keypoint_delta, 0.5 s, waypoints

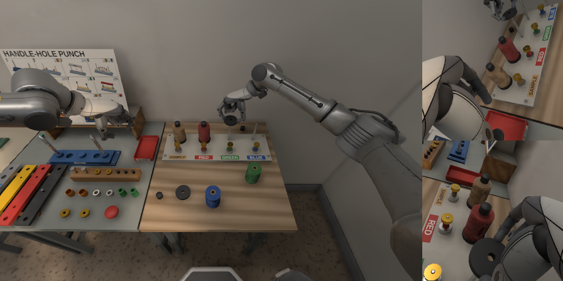R 84 505 569, -7 98 -20, -94 0 35, 32, tips 14 17 125, 17 82 125, 7 48 67, -12 46 60. L -301 425 413, 0 100 0, -71 0 -70, 24, tips 15 -23 122, 17 -79 124, 7 -47 80, -11 -43 71. Base. Head 0 48. Camera 648, 0 75 67, 100 0 0

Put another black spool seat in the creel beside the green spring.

R499508501486500505514500494t500506499i501494499m500500500r500500500 L500500500497500497503500503t500501500i500500500m500500500r500500500 B500500500
